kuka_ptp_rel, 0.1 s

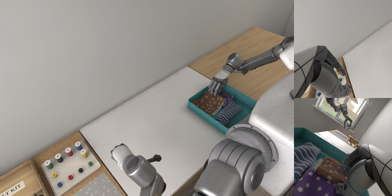R joints 44 69 -89 72 -13 65 53, 504 -343 857, -9 40 -91, 0 91 40, 27, tips 15 29 134, 25 72 135, 6 72 135, -11 72 132. L joints -21 73 -21 143 -2 -53 72, 430 369 966, 26 -1 -97, -97 0 -26, 14, tips 15 -30 134, 17 -72 135, 7 -47 80, -11 -43 71. Torso joints 797. Base. Camera -22 549 1783, 58 -41 -70, -62 -79 -5

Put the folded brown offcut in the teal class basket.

R: PTP_REL {A1 -0.06, A2 0.12, A3 0.00, A4 -0.56, A5 0.07, A6 0.66, A7 -0.22}
R: GRIP(26.7)
